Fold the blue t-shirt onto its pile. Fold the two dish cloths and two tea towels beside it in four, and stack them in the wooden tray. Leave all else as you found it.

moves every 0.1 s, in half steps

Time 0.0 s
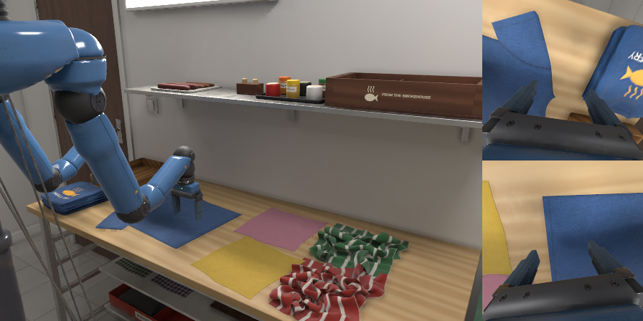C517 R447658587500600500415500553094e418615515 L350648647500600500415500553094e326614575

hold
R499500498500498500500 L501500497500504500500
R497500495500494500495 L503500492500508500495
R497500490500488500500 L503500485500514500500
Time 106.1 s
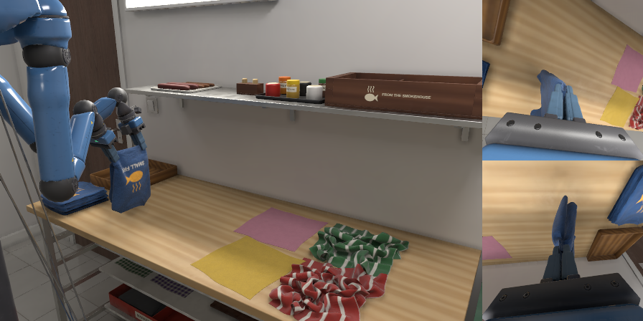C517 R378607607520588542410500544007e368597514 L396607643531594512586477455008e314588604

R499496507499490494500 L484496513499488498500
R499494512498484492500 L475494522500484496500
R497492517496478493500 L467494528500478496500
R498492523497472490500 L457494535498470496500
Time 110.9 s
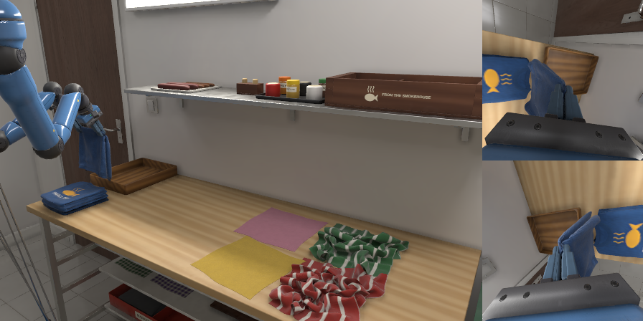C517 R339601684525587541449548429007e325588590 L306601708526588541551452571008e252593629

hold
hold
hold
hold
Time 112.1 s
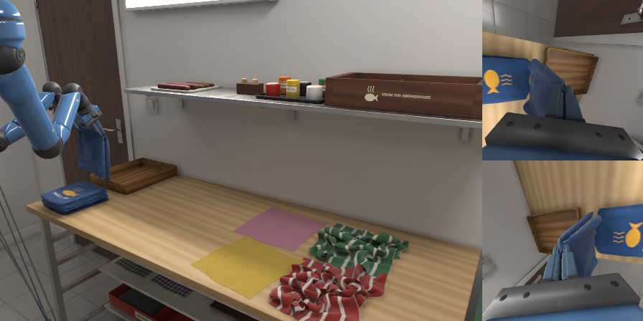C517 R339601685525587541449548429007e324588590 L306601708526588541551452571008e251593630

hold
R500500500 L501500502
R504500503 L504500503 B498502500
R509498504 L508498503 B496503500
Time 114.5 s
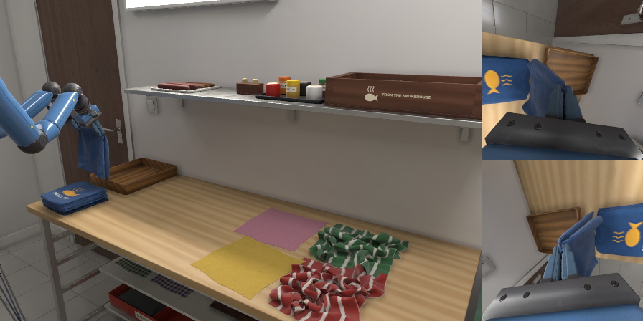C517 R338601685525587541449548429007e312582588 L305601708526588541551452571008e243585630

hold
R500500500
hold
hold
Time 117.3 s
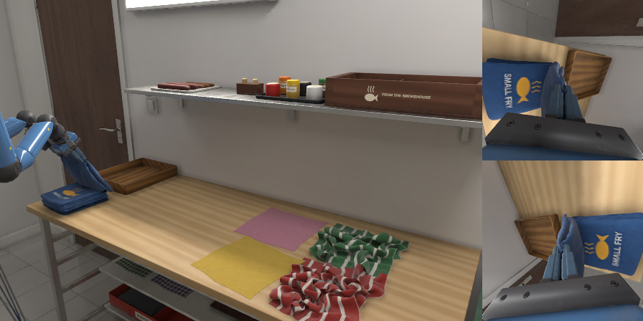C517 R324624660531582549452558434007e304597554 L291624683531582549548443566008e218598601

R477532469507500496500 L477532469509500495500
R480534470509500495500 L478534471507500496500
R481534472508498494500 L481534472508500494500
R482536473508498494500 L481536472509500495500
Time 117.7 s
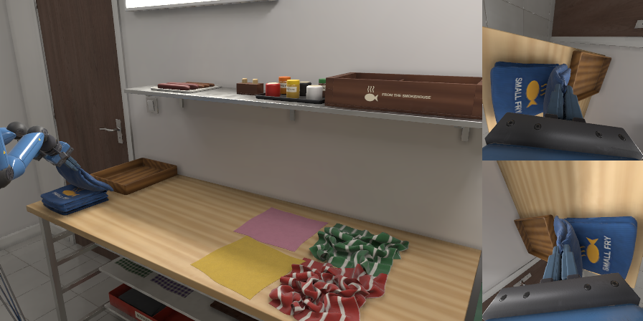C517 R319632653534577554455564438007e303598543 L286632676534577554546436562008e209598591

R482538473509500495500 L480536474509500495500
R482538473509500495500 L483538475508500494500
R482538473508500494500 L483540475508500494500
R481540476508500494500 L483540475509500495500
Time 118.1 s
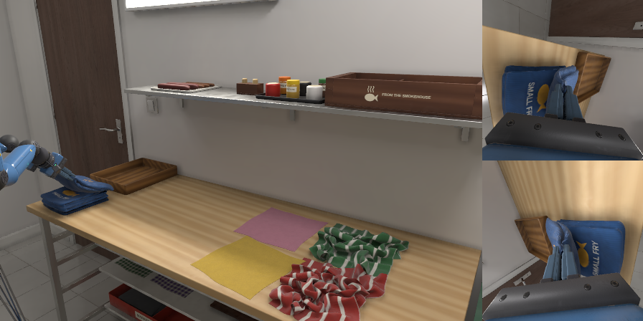C517 R315641647537572559457570442007e304598534 L282641670537572559543430557008e200597584

R484540477509500495500 L483538475509500495500
R485540476509500495500 L484540477510500493500
R484540477511500495500 L484542477510500493500
R484540477508500494500 L484540477509500495500
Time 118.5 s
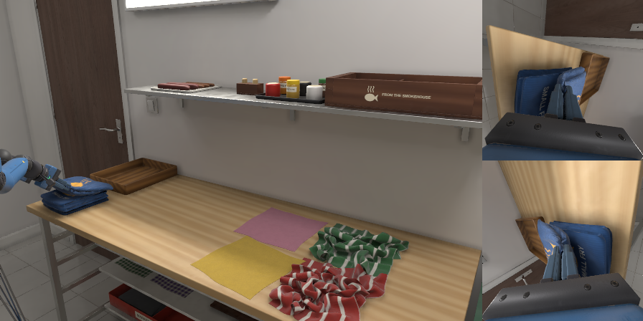C517 R311649642540566564459575447007e306598528 L278649666540566564540425553008e193595580

R484538477508500494500 L484536477507500496500
R485534479507500496500 L484532477506500495500
R487526480505498497500 L486526480504500495500
R490518485504500498500 L488520486504500498500
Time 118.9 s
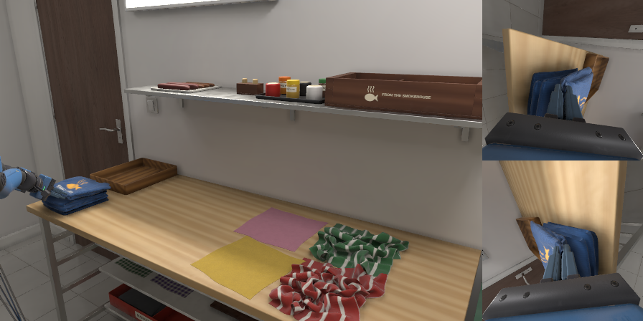C517 R308657637542561567462579451007e308597525 L275657661542562567538421549008e189593578

R493514490504500498500 L493514490504500498500
R495506496 L497506495
hold
hold
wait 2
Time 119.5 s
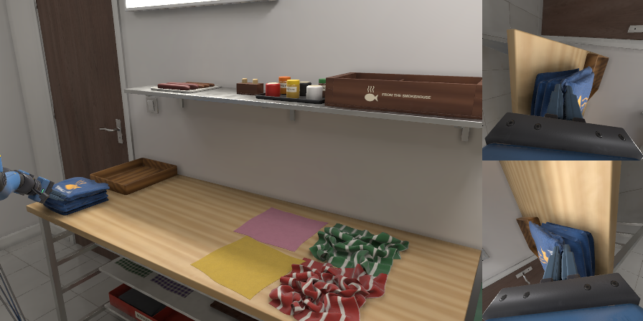C517 R307658636542560568463580452007e308597525 L274658660542560568537420548008e188593578

hold
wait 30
R500502500500500500505 L497502499500500500496
R500504500500500500507 L497502499500500500506
R499502498 L498502501
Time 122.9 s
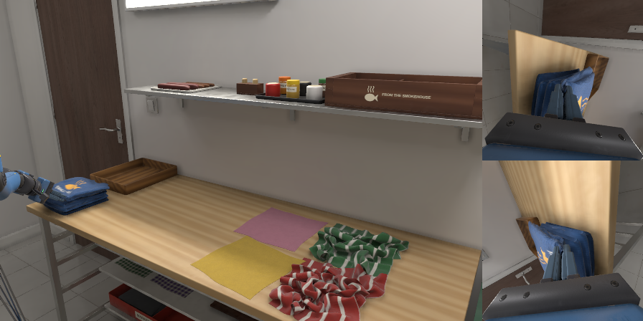C517 R307659636542560568463580452014e308597525 L274658660542560567537420548007e188593578

R497500499
L499500498
L499500498
hold
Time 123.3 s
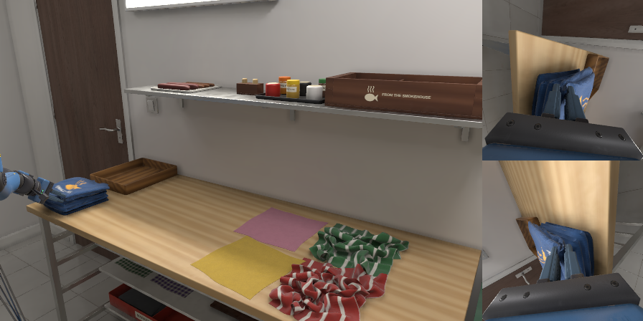C517 R307659636542560568463580452014e308597525 L274659659542560568537421548014e188593578

R500500500500500500507 L500500500500500500507
R499500498
R498498496500500500507 L499498498500500500507
R498498496 L498498496
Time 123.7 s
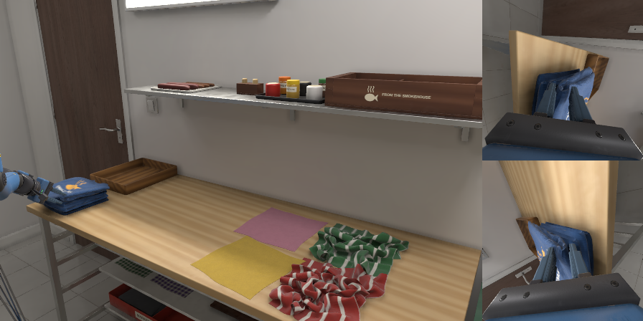C517 R306658636542560568463580452028e308597525 L274658659542560568537420548028e188593578

R497498495 L495498494
R492498488496500502500 L492498488498500501500
R489496483495500503500 L489496483495500503500
R485496479495500503500 L485494479495500503500
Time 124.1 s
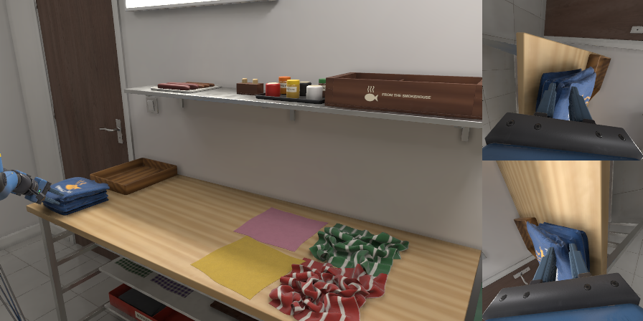C517 R305658633541563566462578450028e309597524 L271658656541563566538422550028e185592577

R481494476495500503503 L483494475496500505503
R484492477495500503500 L483492475496500505500
R487490480495500503506 L486490480495500503506
R491486487492502506500 L489486488491500505500
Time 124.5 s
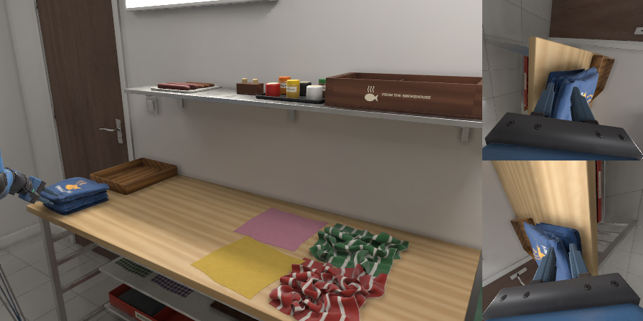C517 R301656628540566563460575447033e312596521 L268656651540567563540425553034e180590575

R494480492487500509509 L494482492487500509503
R495474494485500510500 L496476493485500510500
R495470494487500509503 L497468495486500507503
R495464496486500507500 L495462496487500509500
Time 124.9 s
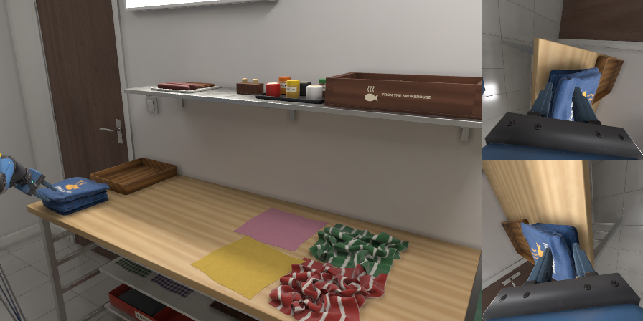C517 R300651627535575557455567440040e311596521 L267651650536574557544433560040e181590574

R497462495486500507500 L497462495487500509500
R499476498492500506500 L499476498491500505500
R500492500 L500494500496500502500
hold
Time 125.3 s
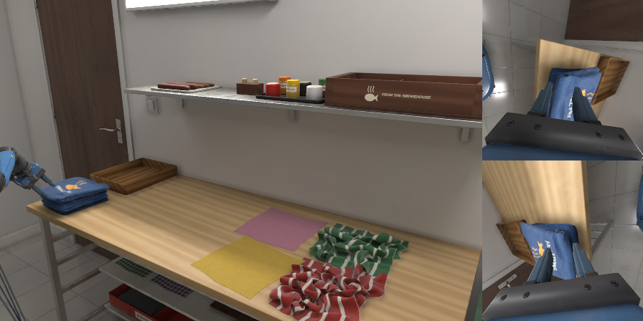C517 R300646626532580552453561436040e310596521 L267646650532580551547440564040e182591574

L500500500
hold
hold
hold
R503500501
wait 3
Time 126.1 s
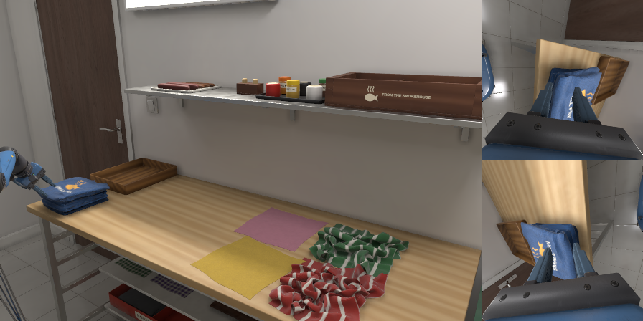C517 R300646626532579552453561436040e310596521 L267646650532580551547440564040e182591574

R510498502496500502504 L501500511498500501503
R523498506493500504510 L498498523495500503510
R539498509491500505500 L498496535489500505500
R549498513489500505514 L499498546488500508520
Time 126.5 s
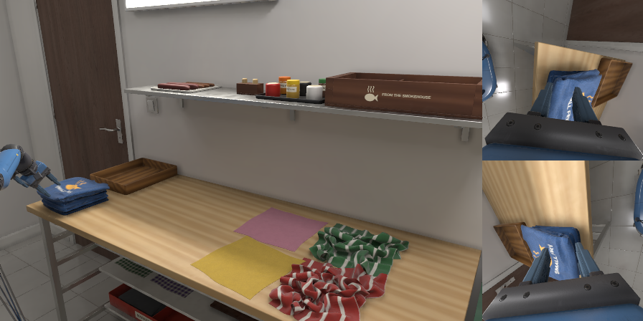C517 R305645627530582548451557433050e308597522 L266645654530582548549443567045e188592574

R560500516484500508500 L500500556485498510500
R566500520480498510510 L501500564481498512511
R566500524481498512500 L504500565481500512500
R561500527481500512507 L508500563481498512507
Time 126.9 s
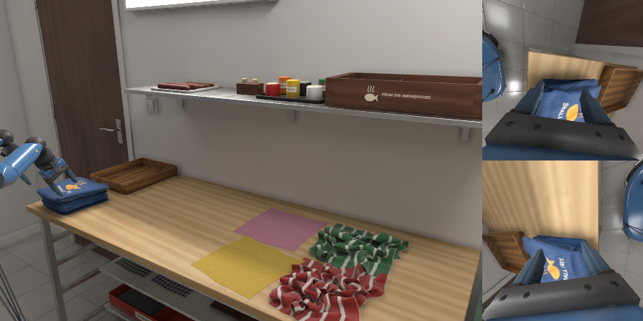C517 R319645631522590537448543426071e304598530 L267645668523590537552457573070e203597583

R556502530480500510500 L512502559481498512500
R553504533482500509506 L518504556481500512506
R551508539482500509500 L522510556481500512500
R550514542480500510505 L526516559481500512505
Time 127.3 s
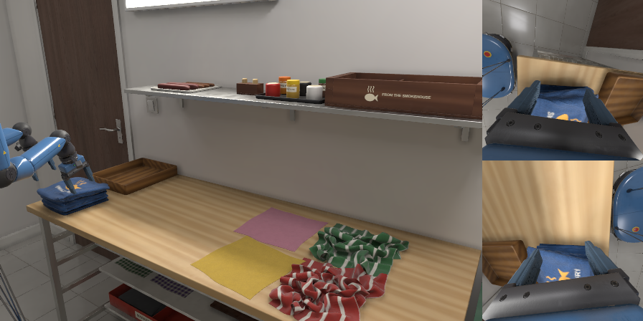C517 R331647639515596524445528421084e306598547 L270647681515596523555473579084e217598601

R549520542481500512500 L526520559481500512500
R542526539481500512505 L523524553481500512506
R532528531481500512500 L518528540483500511500
R522528520482502509500 L514528527483500511500
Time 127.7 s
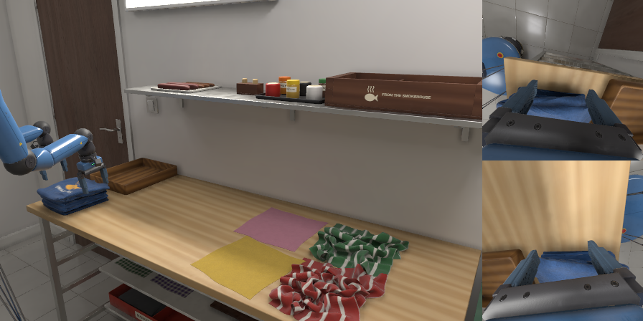C517 R340652648505599509444510418094e313593566 L276653692506599509557490581094e229593620

R510532511489502505500 L506532512488498508500
R503538505495500503500 L503538505495498503500
R501542502496500502500 L501544502496500502500
R503544501496500502500 L501544502
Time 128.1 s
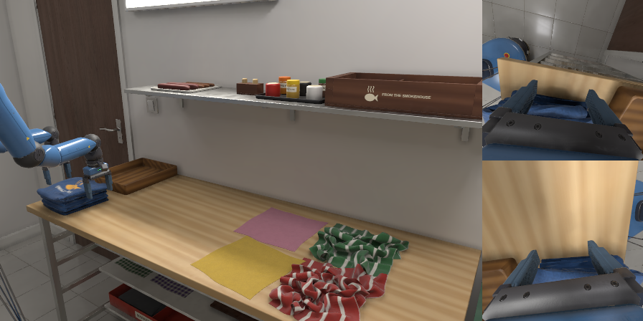C517 R342660650502600502443503418094e316590573 L277660694502600502557497582094e233590627

R503538501 L501538502498500501500
R499528503498500501500 L502528499496500502500
R496516505 L505514497
R490504507 L510504493
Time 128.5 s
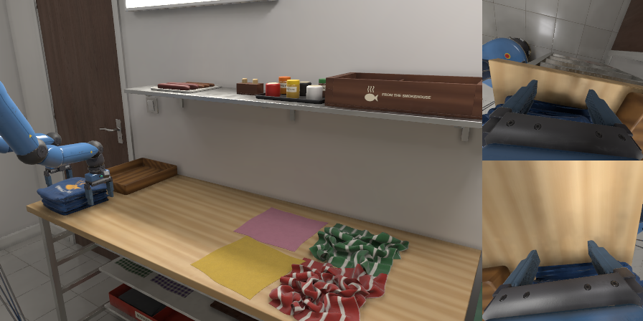C517 R342668650501600500443500418094e317588577 L277668694500600500557500582094e235588630

R481500512 L514500488
R476500515 L519500484
R474500515 L523500484
R474500515 L522500486
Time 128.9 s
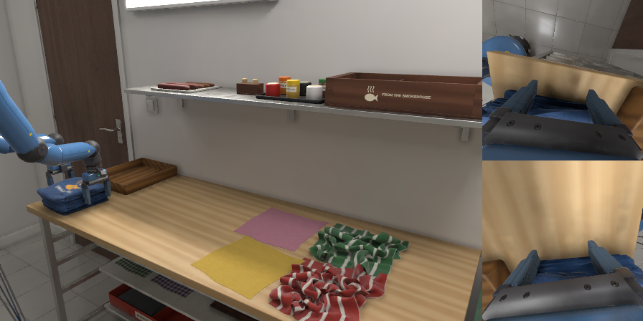C517 R337668653501600500443501418094e316587579 L281668691500600500557500582094e236588629

R480500514 L519500488
R488498508 L510500493
R501496497 L498496501
R511490490 L488490506
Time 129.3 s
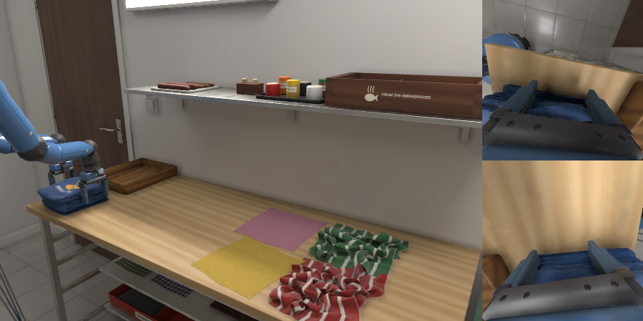C517 R335668655501600500443501418094e315587580 L284668690500600500557500582094e237588628

R514484488503500501500 L484484508502500499500
R512480489504500498500 L486480507504500498500
R510472488507500496500 L487470505507500496500
R505462488509500495500 L487462502508500494500
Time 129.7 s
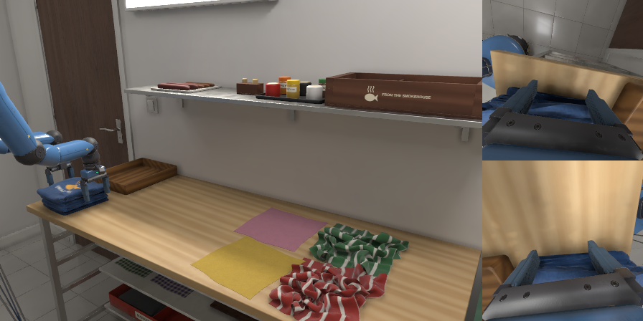C517 R337663653502600503443504418094e314589575 L280663692502600503557496582094e234590625

R502452486508500494500 L487452496510500493500
R498446483508500494500 L487446491511500495500
R494446485508500494500 L487448488507500496500
R494452488507500496500 L490452489505500497500
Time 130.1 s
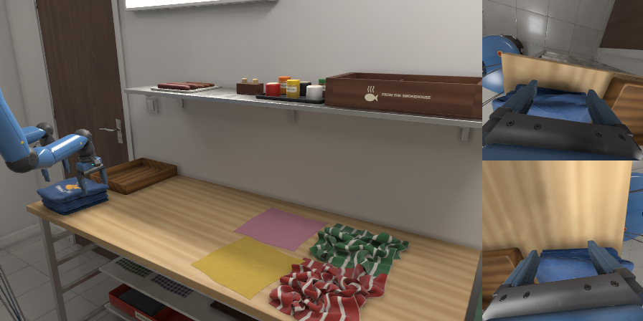C517 R337653650506599509443511418094e312593566 L278653691506599510557489582094e229593618

R495462491504500498500 L494462492505500497500
R498474492502500499500 L495472496504500498500
R498486496502500499500 L499486498
hold
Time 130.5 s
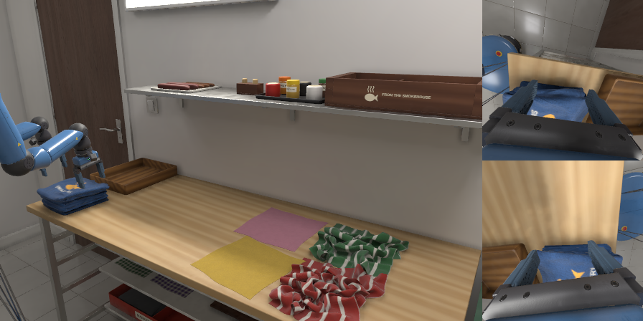C517 R336645648508599513444515419094e311594563 L277645689508599513556485581094e227594616

L500500500
hold
hold
B500498500
B500495500
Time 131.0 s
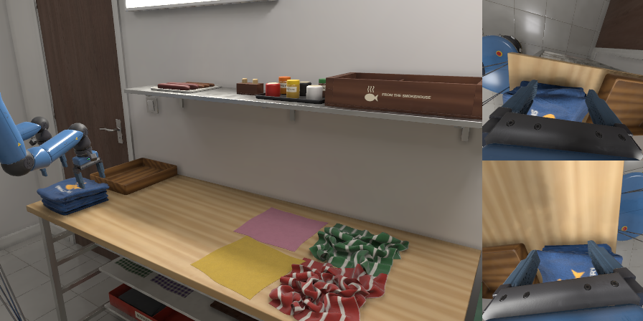C517 R337645647508599513444515419094e311594563 L277646689508599513556485581094e227594616

B501492500
B501488500
B501485500
B500481500
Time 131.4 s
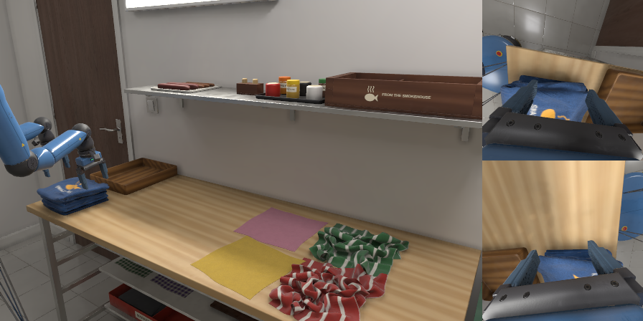C517 R342646645508599513444515419094e315594561 L282646686508599513556485581094e231594613

B501478500
B501475500
B501473500
B501470500
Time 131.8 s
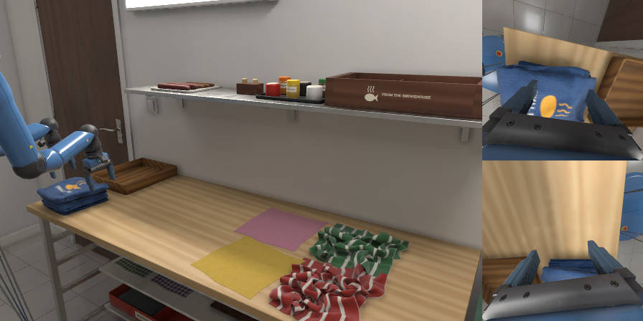C517 R352645639508599513444515419094e325594555 L292646680508599513556485581094e241594608

B501466500
B501463500
B502461500
L501498497 B502458500
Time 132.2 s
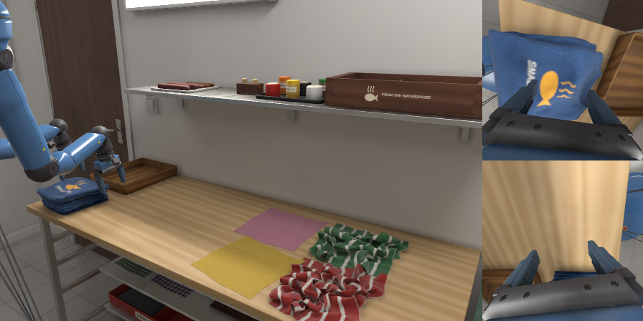C517 R366645631508599513444515419094e339594547 L307645672508599513556485581094e255594600

B502455500
B501452500
B502450500
B502449500
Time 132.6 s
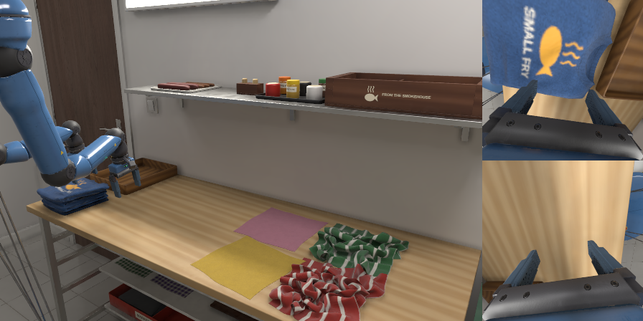C517 R385645620508599513444515419094e357594537 L325646661508599513556485581094e273594589

B502447500
B502444500
B502442500
B502441500
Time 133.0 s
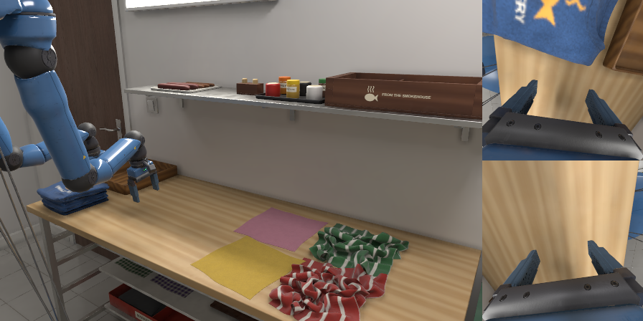C517 R407645607508599513444515419094e379594524 L347646649508599513556485581094e295594577

B502439500
B503438500
B503436500
B502436500
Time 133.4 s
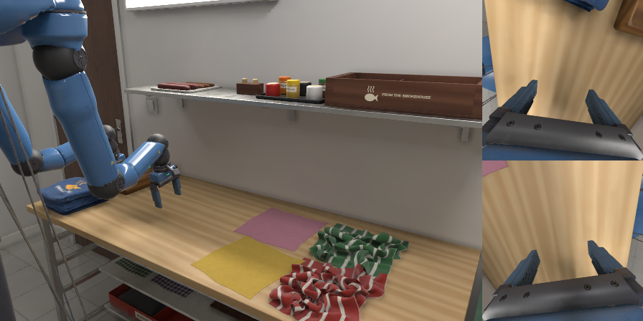C517 R432645593508599513444515419094e403594511 L372646635508599513556485581094e319594563

B502435500
B502434500
B503433500
B503434500
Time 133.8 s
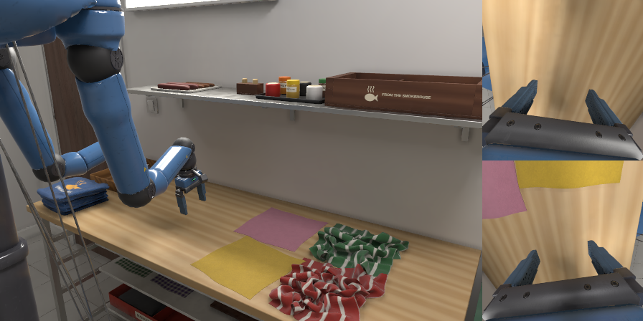C517 R457645578508599513444515419094e429594496 L398645620508599513556485581094e345594548

B503433499
R501500502 B502433500
B502433500
B502434500
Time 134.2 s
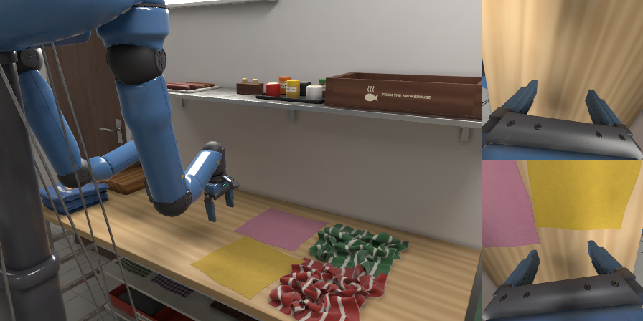C517 R484646563508599513443515419094e455594481 L424646605508599513556485581094e371594533

B503434500
B503435500
B503435500
B502436500
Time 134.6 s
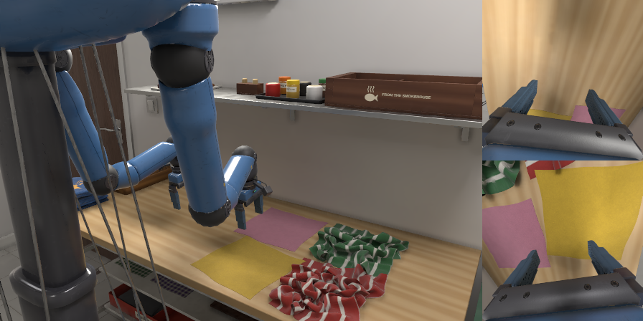C517 R509646549508599513443515419094e480594466 L449646590508599513556485581094e396594519

B502438500
B502439500
B502440500
B502442500
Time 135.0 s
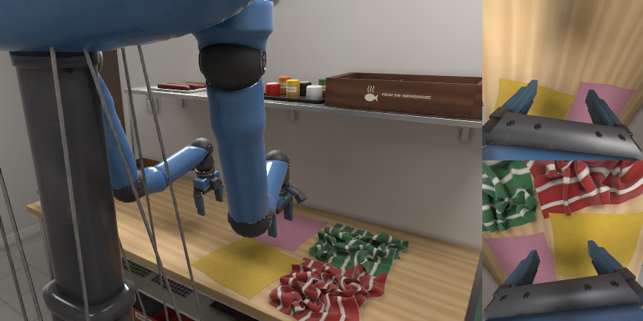C517 R533645535508599513443515419094e504594453 L473645577508599513556485581094e420594505

B502444500
B502446500
B502448500
B502450500
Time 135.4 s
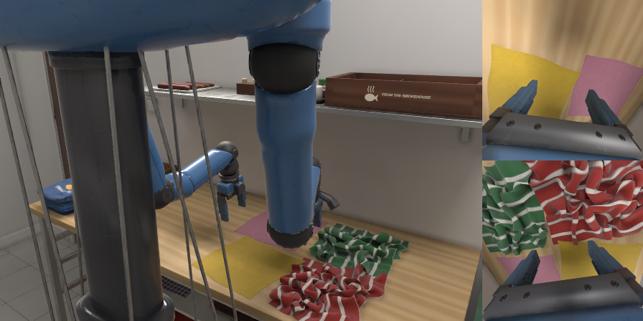C517 R554646523508599513443515419094e525594440 L494645565508599513556485581094e441594493

B502452500
B502455500
B502457500
B502460500
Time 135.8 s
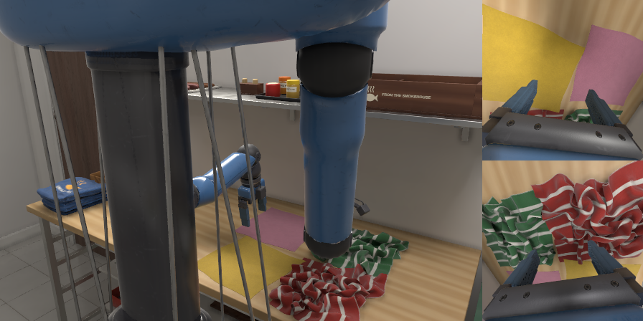C517 R571645513508599513443515419094e543594430 L511645555508599513556485581094e459594483

B501463500
B501466500
B501468500
B501471500
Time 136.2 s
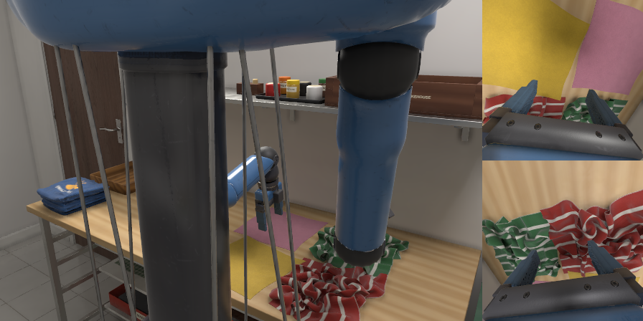C517 R583645507508599513443515419094e557594422 L523645548508599513556485581094e473594475

B501475500
B501478500
B501481500
B501484500
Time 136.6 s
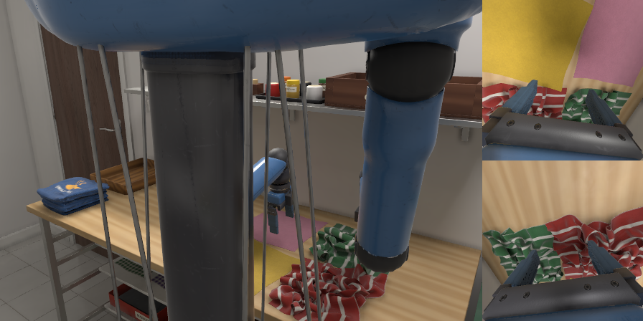C517 R593646501508599513443515419094e566594417 L533645543508599513556485581094e482594470

B500488500
B500491500
B500495500
hold
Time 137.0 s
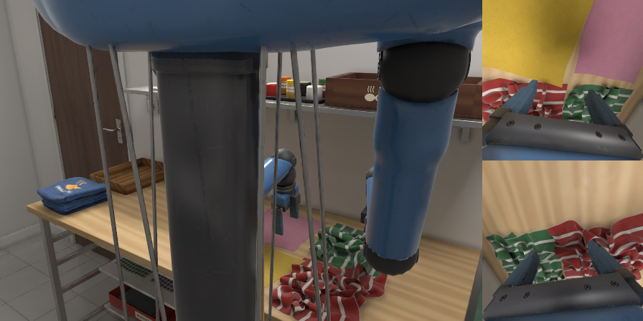C517 R595645499508599513443515419094e570594415 L536645541508599513556485581094e486594468

hold
hold
R498508501e500510500 L498508501e500510500
R502524499e500526500 L502524499e500526500
